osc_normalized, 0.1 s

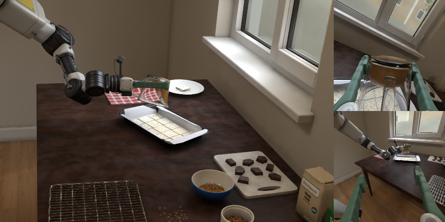R 422 -83 292, 7 98 -17, 99 -5 11, 124. L 677 622 184, 74 67 -3, 64 -70 31, 105. Camera 1495 -806 794, -44 80 -40, 86 51 6

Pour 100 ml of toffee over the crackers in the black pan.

[0.000, 0.000, 0.000, 0.000, 0.000, 0.000, -1.00, 0.000, 0.000, 0.000, 0.000, 0.000, 0.000, -0.55]
